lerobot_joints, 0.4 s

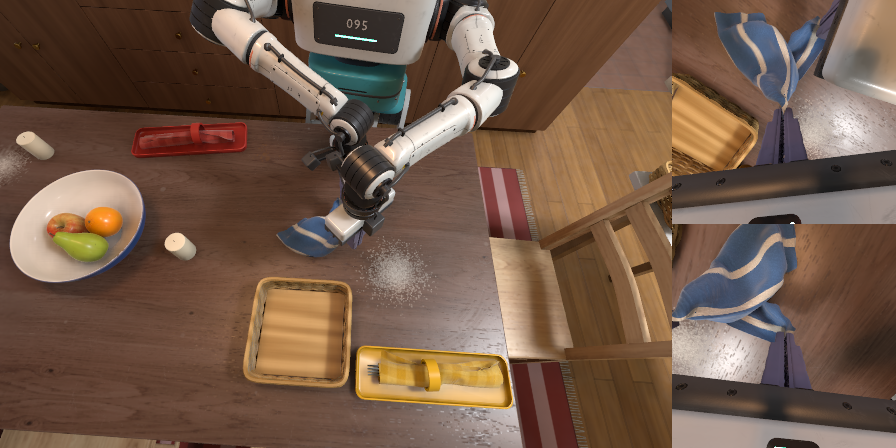R joints 114 0 -115 78 120 -72 130, 462 42 77, 1 0 -100, -89 -46 -1, 2. L joints 103 8 -99 50 104 -93 -86, 592 82 123, 0 0 -100, -80 60 0, 3. Torso joints 232. Base. Camera 854 82 754, -42 -7 -90, -19 98 2
{"right_j1.pos": 114.4, "right_j2.pos": -0.4, "right_j3.pos": -115.5, "right_j4.pos": 78.0, "right_j5.pos": 120.3, "right_j6.pos": -72.2, "right_j7.pos": 130.4, "right_grip.pos": 2, "left_j1.pos": 102.9, "left_j2.pos": 8.0, "left_j3.pos": -99.1, "left_j4.pos": 49.8, "left_j5.pos": 104.3, "left_j6.pos": -92.6, "left_j7.pos": -85.8, "left_grip.pos": 2, "t1.pos": 231.7, "forward.pos": 0.0, "left.pos": 0.0, "turn_left.pos": 0.0}

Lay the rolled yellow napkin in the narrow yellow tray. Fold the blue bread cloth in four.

{"right_j1.pos": 116.1, "right_j2.pos": 3.9, "right_j3.pos": -111.7, "right_j4.pos": 82.8, "right_j5.pos": 119.3, "right_j6.pos": -75.5, "right_j7.pos": 118.1, "right_grip.pos": 0, "left_j1.pos": 104.3, "left_j2.pos": 8.1, "left_j3.pos": -98.3, "left_j4.pos": 49.2, "left_j5.pos": 105.0, "left_j6.pos": -94.6, "left_j7.pos": -81.4, "left_grip.pos": 5, "t1.pos": 231.7, "forward.pos": 0.0, "left.pos": 0.0, "turn_left.pos": 0.0}
